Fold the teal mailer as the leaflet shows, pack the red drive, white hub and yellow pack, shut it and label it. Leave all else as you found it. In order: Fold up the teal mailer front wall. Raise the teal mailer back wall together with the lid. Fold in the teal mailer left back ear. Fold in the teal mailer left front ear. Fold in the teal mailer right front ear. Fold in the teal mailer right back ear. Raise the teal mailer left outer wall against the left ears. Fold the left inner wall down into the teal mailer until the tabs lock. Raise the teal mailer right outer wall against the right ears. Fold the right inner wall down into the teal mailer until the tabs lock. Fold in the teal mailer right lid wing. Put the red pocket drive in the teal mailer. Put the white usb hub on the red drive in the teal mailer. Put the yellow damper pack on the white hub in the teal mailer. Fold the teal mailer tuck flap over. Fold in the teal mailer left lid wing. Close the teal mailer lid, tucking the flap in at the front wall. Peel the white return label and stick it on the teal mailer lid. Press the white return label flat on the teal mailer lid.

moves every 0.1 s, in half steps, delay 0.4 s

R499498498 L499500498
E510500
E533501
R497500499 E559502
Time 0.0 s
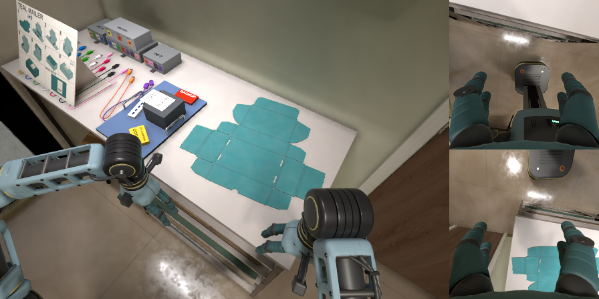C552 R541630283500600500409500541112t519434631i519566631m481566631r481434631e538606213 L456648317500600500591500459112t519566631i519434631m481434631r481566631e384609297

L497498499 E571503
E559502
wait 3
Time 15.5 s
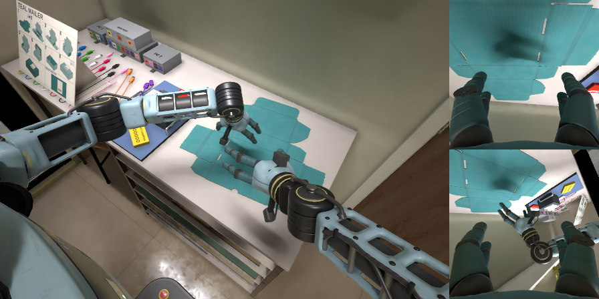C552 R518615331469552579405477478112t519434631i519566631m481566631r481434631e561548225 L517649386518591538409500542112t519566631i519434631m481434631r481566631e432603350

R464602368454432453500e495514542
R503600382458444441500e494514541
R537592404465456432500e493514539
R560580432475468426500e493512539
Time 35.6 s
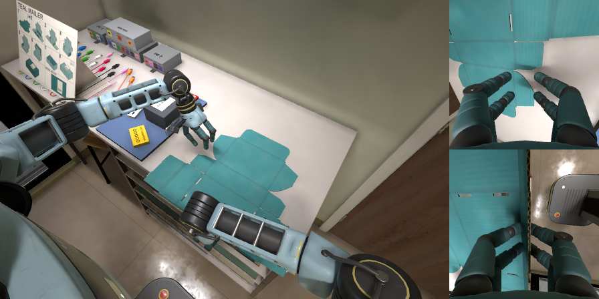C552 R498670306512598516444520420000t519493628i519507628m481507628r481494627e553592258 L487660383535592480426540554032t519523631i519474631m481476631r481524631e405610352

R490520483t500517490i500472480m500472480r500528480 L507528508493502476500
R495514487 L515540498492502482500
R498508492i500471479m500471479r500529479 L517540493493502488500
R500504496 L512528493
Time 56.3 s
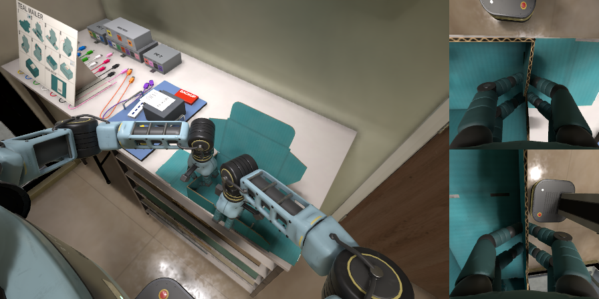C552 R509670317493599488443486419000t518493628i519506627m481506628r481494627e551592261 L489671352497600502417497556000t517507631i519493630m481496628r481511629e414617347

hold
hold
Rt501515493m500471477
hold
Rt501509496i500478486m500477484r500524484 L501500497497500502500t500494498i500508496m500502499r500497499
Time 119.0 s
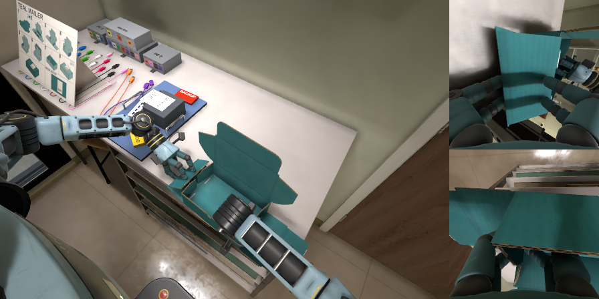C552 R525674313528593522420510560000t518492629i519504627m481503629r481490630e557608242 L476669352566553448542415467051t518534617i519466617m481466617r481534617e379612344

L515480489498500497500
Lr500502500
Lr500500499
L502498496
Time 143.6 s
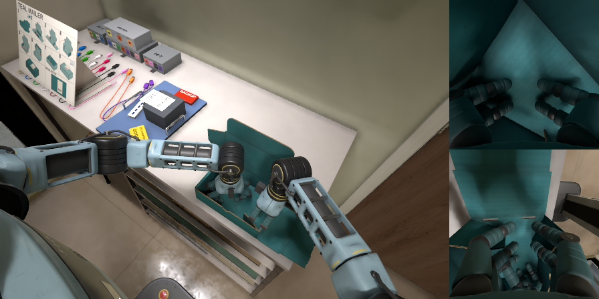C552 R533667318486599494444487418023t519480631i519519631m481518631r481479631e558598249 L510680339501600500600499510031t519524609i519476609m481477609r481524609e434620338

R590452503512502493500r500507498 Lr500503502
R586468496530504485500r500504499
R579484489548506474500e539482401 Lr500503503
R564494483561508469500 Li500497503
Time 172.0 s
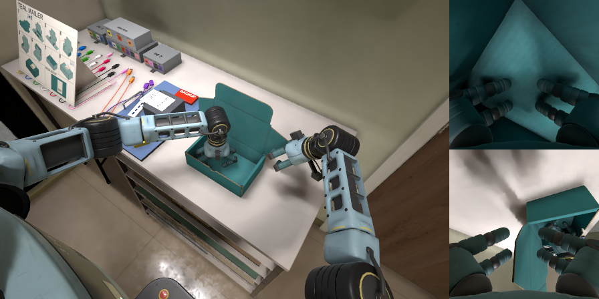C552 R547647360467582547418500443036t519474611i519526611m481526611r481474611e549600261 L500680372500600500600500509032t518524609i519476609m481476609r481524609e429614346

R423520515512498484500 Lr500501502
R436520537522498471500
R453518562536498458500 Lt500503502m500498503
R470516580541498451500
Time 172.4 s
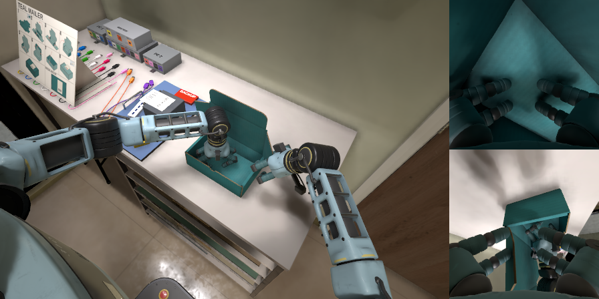C552 R535649351468582548418501443036t519474611i519526611m481526611r481473611e555604249 L500680372500600500600500509032t518524609i519476609m481476609r481524609e429614346

R489512588541498451500
R504510586538500457500
R512506567527500470500 Lt501504502
R510502541514500485500
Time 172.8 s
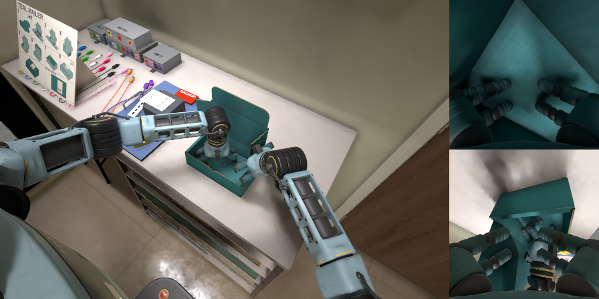C552 R526652357481579558420521444036t519474611i519526611m481526611r481474611e553606250 L500680372500600500600500509032t518524609i519476609m481476609r481524609e429614346

R499498498498500501500r500499501
R490492459486500515500 Li500498502
R497488432475500529500r500498501 Lr500501502
R511484420467500538500
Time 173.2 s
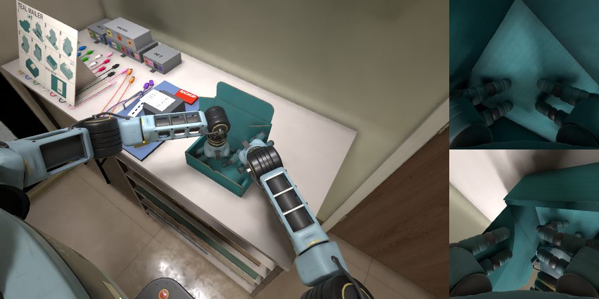C552 R526653369497570572427548450036t519474611i519526611m481526611r481475610e548608256 L500680372500600500600500509032t519524609i519476609m481476609r481524609e429614346

R529478418462500543500
R539474419462498543500t500501499i500499499m500499499r500500499
R541468423471498538500t500503499i500496498m500496498r500504498 L497516499t499504503i500497503e502510492
R536466426478498529500t500506497i500490495m500490495r500510495 L497508499
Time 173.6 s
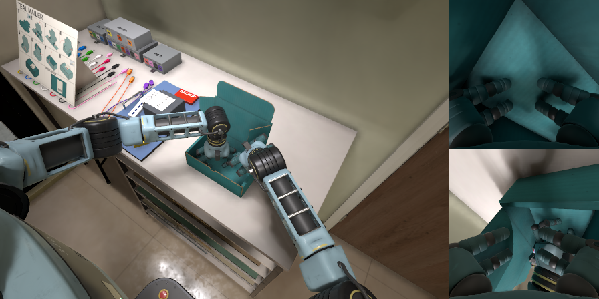C552 R525652363491574567424538448036t519474611i519526611m481526611r481474611e550608254 L500680372500600500600500509032t520524609i519476609m481476609r481524609e429614346

R531470426482498520500t500500499i500500499m500499499r500501499 L496482498
R526478422484496512500e530480448 L495452499m500497503r500501502
R523486412483490503500t500497501 L490410499500494500500i500499501m500498502r500500501
R519492401481484495500m500503501 L482376497500490500500t500498499i500501499m500501499r500499499
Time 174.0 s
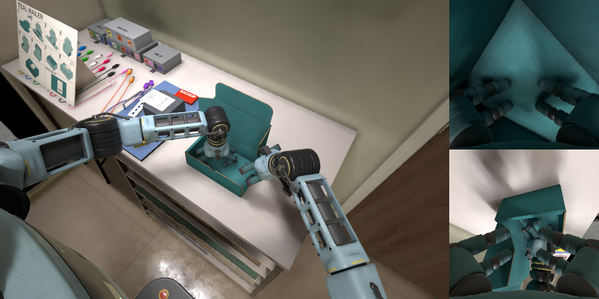C552 R531648350474581553418510443033t519475610i519525610m481525610r481475610e556605247 L500680372500600500600500509032t520524609i519476609m481476609r481524609e429614346

R514496390479474487500i500501501 L466370497500478500500t500497497i500502497m500502497r500499498
R513500384475466480500 L451380499500464500500
R510506378472456472500 L429400505498438501500
R507510373469450467500 L407414508498414501500
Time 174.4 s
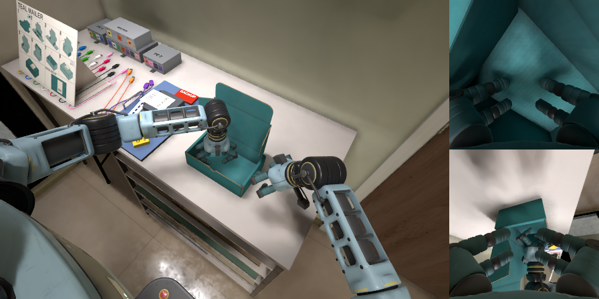C552 R535645337467583544419500441033t519475609i519525609m481524609r481476609e561603237 L499672373500600500599500511037t519528612i519474612m481474612r481525611e427613347

R505512377470448464500 L390430506498398501500e405474521
R502512388473452465500 L384442500498392501500e394468518
R500508421480466474500 L386454490498394501500e393462511
R499506454489480485500 L389462481498398501500e395462503
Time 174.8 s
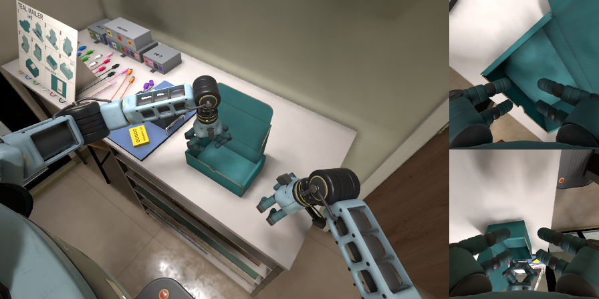C552 R537645318471592528432500427034t519475610i519525609m481525609r481475609e564599228 L491653373501600501594499533032t519524609i519476609m481476609r481524609e419609352

L393466472498398501500e397466495
L395470467498396501500
L394474458498394501500
L392476450498390501500
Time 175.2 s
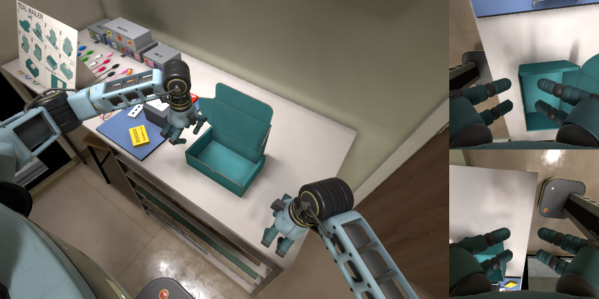C552 R538647302484598510451501413034t519475610i519525610m481525609r481475609e566595222 L473644373501600501560499580032t519524609i519476609m481476609r481524609e402605354

L391478441498386501500
L390482435498382501500
L390486427497378502500
L395490423497380502500
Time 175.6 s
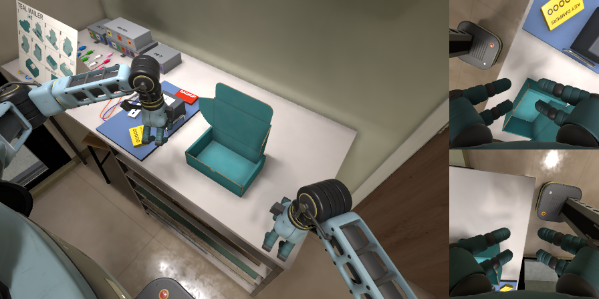C552 R538648300485598508453500412034t519475610i519525610m481525609r481475609e566595222 L456639368501600501507499600032t519524609i519476609m481476609r481524609e384599352

L423494439497408502500
L456496461
L483498482497478499500
hold
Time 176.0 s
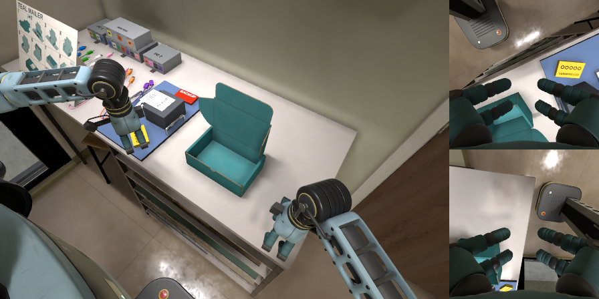C552 R538648300485598508453500412034t519475610i519525610m481525609r481475609e566595222 L439636358500600502445499583032t519524609i519476609m481476609r481524609e366589345

hold
hold
hold
hold
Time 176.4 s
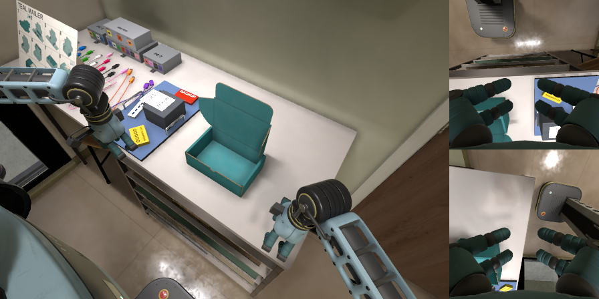C552 R538648300485598508453500412034t519475610i519525610m481525609r481475609e566595222 L431636351500600501422500562032t519524609i519476609m481476609r481524609e356577338

hold
R500498496 L497500499
hold
L496500498
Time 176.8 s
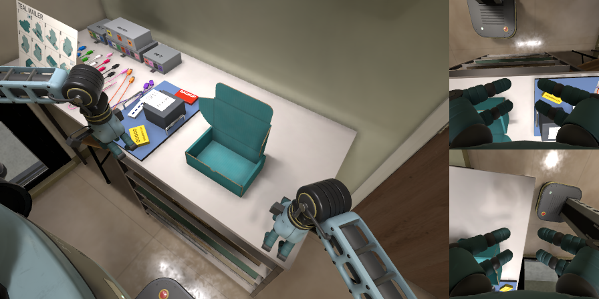C552 R538648300485598508453500412034t519475610i519525610m481525609r481475609e566595222 L431636351500600500421500562032t519524609i519476609m481476609r481524609e356576337

hold
hold
hold
hold
R499500498 Lt500504506i500496506m500496506r500504506
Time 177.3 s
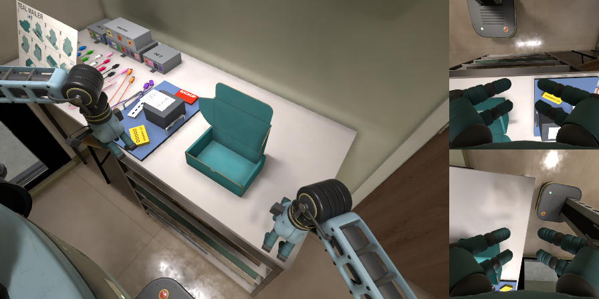C552 R538648300485598508453500412034t519475610i519525610m481525609r481475609e566595222 L431636352500600500421500562032t519524609i519476609m481476609r481524609e356575337

Lt500516517i500484517m500483517r500517517
Lt500529521i500469521m500468521r500532521
Lt500533517i500463517m500463517r500537517
Lt499526507i500474509m500474509r500526509
Lr500513502
Lt500506500i500493500m500494500r500506500
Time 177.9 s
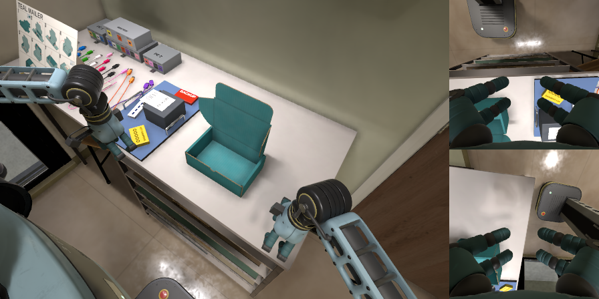C552 R538648300485598508453500412034t519475610i519525610m481525609r481475609e566595222 L431636351500600500421500562049t519533620i519468619m481468619r481532619e356575337

Lr500504499
hold
Rt500496506i500504506m500504506r500496506
Rt500485516i500516517m500516517r500484517
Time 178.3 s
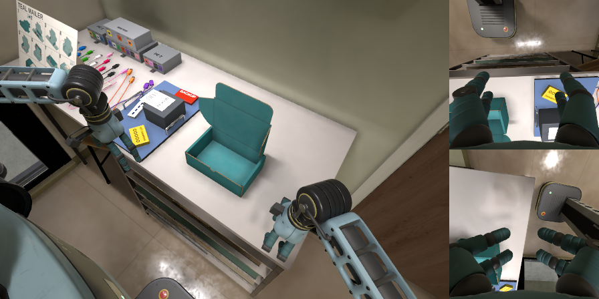C552 R538648300485598508453500412034t519475610i519525610m481525609r481475609e566595222 L431636351500600500421500562111t519564631i519437632m481437632r481563632e356575337

Rt500471520i500531521m500531521r500469521
Rt500467515i500536516m500536516r500464516 Lt500500499
Rt500474507i500525508m500525508r500474508
Ri500516502m500516502r500484502
Rt500494500i500506500
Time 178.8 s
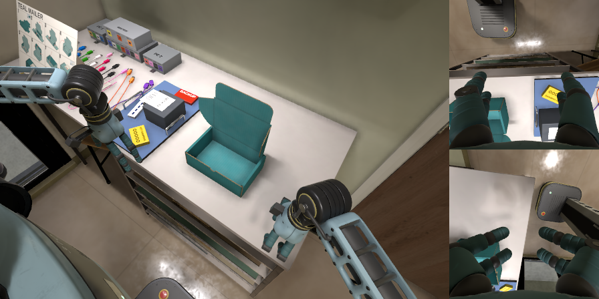C552 R538648300485598508453500412043t519470616i519529615m481529615r481471615e566595222 L431636351500600500421500562112t519566632i519434631m481434631r481566631e356575337

hold
hold
B503506498
B508518494
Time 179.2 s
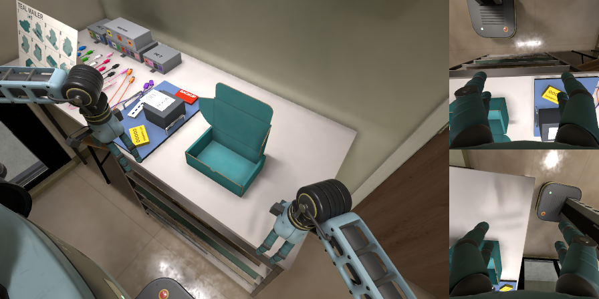C552 R538648300485598508453500412111t519436631i519563631m481563631r481437631e566595222 L431636351500600500421500562112t519566631i519434631m481434631r481566631e356575337

B513532489
B518543485
B522551483
L495502503500500500500 B524555481
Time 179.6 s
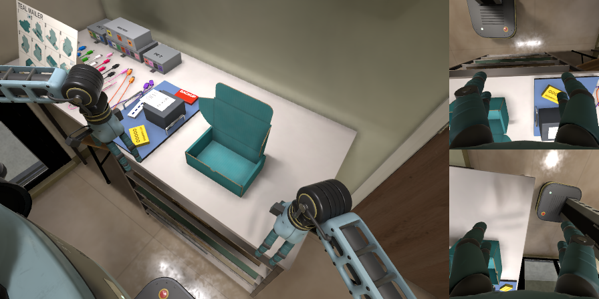C552 R538648300485598508452500412112t519434631i519566631m481566631r481434631e566595222 L431635352500600500422500562112t519566631i519434631m481434631r481566631e356575338

B524556481
B523552482
B520545484
B515535488
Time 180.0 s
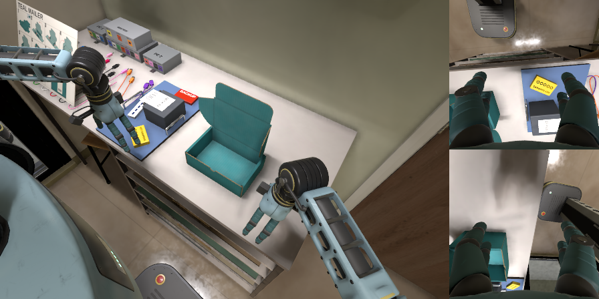C552 R530648315485599509449500414112t519434631i519566631m481566631r481434631e557595233 L426636371500600500424500565112t519566631i519434631m481434631r481566631e351575356

B509523492
hold
hold
hold
